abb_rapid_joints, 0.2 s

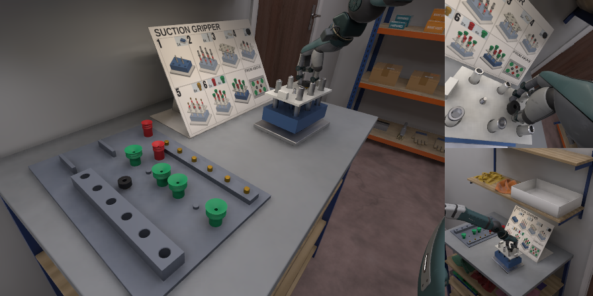R joints 23 10 110 23 0, 557 -195 138, 0 0 -100, 92 -39 0, 4, tips 5 32 125, 28 59 126, 7 45 69. Torso joints 480. Base. Camera 224 507 365, 57 -62 -54, -71 -70 5
MoveAbsJ [23.0,9.7,110.4,22.8,-0.2], vmax, fine, tool0;
g_MoveTo 4.4;
Set_thumb [4.9,32.3,125.0];
Set_index [27.6,58.8,125.9];
Set_middle [6.6,44.6,69.1];
Set_torso [480.0];
Set_base [0.0,0.0,0.0];

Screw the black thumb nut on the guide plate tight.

MoveAbsJ [23.1,9.7,110.4,22.8,-0.2], vmax, fine, tool0;
g_MoveTo 0.0;
Set_thumb [18.0,45.5,121.3];
Set_index [21.1,45.1,119.9];
Set_middle [6.6,44.6,68.7];
